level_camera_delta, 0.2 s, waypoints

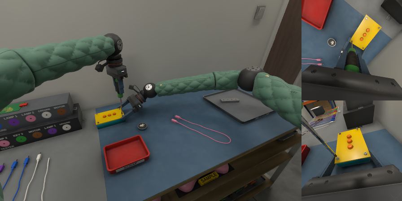R -184 454 644, -81 47 -35, -39 1 92, 100. L -165 297 614, 0 100 -1, -67 0 74, 29. Base. Camera 487, -2 51 86, 100 4 0

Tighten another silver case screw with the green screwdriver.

R500501500500500500488 L501503499500500500481
